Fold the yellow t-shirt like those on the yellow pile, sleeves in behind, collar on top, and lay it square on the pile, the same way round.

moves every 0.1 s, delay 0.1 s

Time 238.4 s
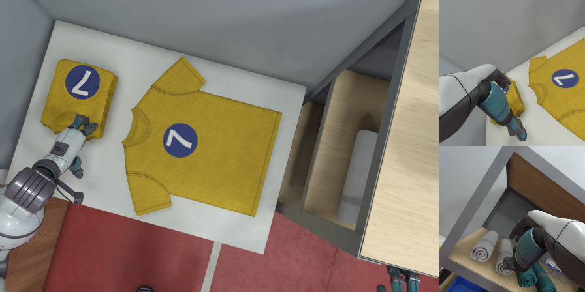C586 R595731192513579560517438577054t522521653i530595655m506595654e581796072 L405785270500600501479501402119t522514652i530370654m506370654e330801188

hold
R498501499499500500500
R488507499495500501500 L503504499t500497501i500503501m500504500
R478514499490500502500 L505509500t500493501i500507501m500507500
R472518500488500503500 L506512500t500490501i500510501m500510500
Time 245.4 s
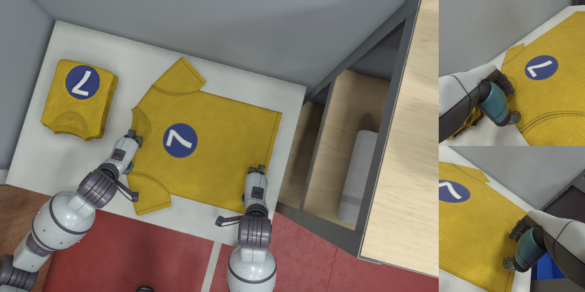C586 R527832243500600500525500597054t522521653i530595655m506595654e520836120 L429832269500600500475500403053t522479653i530405655m506405654e343820174

R500505500 L499505501
R500505500 L499505500
R500505500 L499505500
R500504500 L500505500
R500504500 L500505500
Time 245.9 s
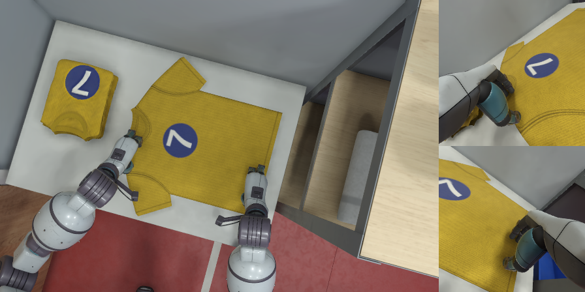C586 R527835243500600500525500597054t522521653i530595655m506595654e520837119 L428835269500600500475500403053t522479653i530405655m506405654e342820173

R500505500500501500500 L500505500
R500505500 L500504500
R500504500 L500504500
R500504500 L500505500
R500504500 L500505500
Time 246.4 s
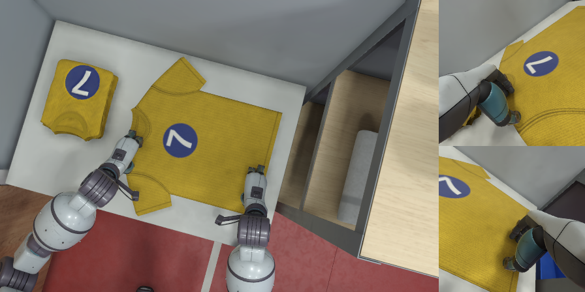C586 R527837243500600500526500597054t522521653i530595655m506595654e519837118 L428837269500600500475500403053t522479653i530405655m506405654e342821172

R500505500 L500504500
R500500500 L500499500m500499500
hold
Rt500499500
hold
